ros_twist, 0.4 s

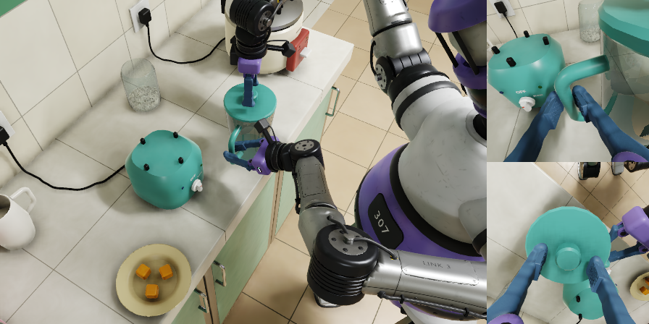R 367 -365 234, 0 0 -100, 38 93 0, 56. L 431 -284 116, 66 -61 -43, -65 -75 7, 15. Camera 566 348 948, -15 -58 -80, -97 24 0

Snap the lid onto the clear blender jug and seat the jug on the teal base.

right_twist: {linear: {x: -0.106, y: -0.090, z: 0.074}, angular: {x: 0.00, y: 0.00, z: 0.00}}
right_gripper: {position: 0.056}
left_twist: {linear: {x: 0.000, y: 0.001, z: 0.002}, angular: {x: 0.00, y: 0.00, z: 0.00}}
left_gripper: {position: 0.000}
